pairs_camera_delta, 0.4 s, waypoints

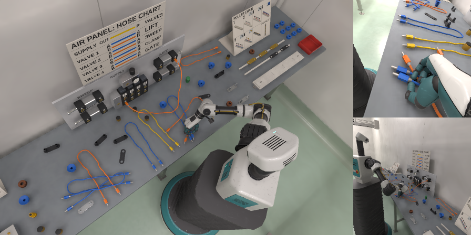R 93 104 1567, 0 71 70, -93 25 -25, 0, tips 18 35 106, 19 57 107, 7 44 74, -10 40 66, -21 39 60. Base. Camera 2301, 11 -42 -90

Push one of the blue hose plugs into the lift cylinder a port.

position x=+3 y=+1 z=+4 rotation rx=+0.1 ry=+0.6 rz=-0.2 grip=+1 thumb thumb_x=+1 thumb_y=+9 thumb_z=-5 index index_x=+2 index_y=-9 index_z=-4 middle middle_x=+0 middle_y=+0 middle_z=-3 ring ring_x=+0 ring_y=+0 ring_z=-3 little little_x=+1 little_y=+0 little_z=-3
